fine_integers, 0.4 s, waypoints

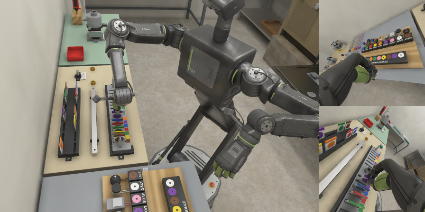R 429 -176 98, -3 -4 -100, -50 -87 5, 0, tips 16 39 124, 24 54 125, 6 54 125, -10 42 56, -22 42 51. L 382 364 206, 1 0 -100, -100 0 -1, 0, tips 15 -42 124, 24 -50 125, 6 -50 125, -10 -42 60, -22 -40 55. Base. Camera 920 558 947, -53 -51 -67, -75 66 9
42921,-17599,9789,29940,-7963,-235,0,1555,3934,12378,2384,5412,12513,597,5385,12462,-1032,4217,5614,-2198,4205,5088,38229,36373,20580,-22179,22208,-112,0,1488,-4191,12411,2420,-5002,12526,577,-4993,12499,-976,-4154,6035,-2160,-4033,5472,0,0,0

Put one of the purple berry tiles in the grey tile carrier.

43036,-17649,9103,30061,-7561,-383,0,1555,4434,12278,2284,5112,12413,597,5085,12362,-1032,4317,5614,-2146,4162,5112,38226,36368,20585,-22172,22202,-113,0,1489,-4369,12279,2323,-4905,12520,563,-4883,12446,-982,-4164,6039,-2128,-4028,5479,-7,7,0
